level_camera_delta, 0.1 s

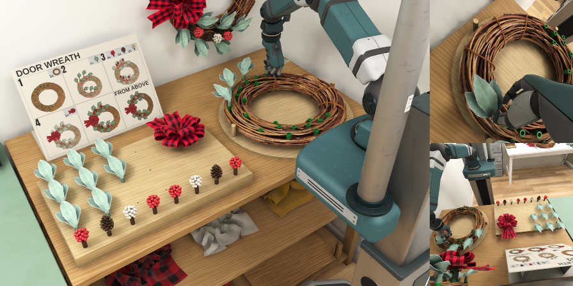R 164 872 1471, -28 80 53, 38 60 -70, 1, tips 16 41 124, 17 70 108, 6 43 74. Base. Camera 940, -2 64 77, 100 3 0

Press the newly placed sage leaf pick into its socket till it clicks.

R500508500500500500499t500503499i500500500m500500500
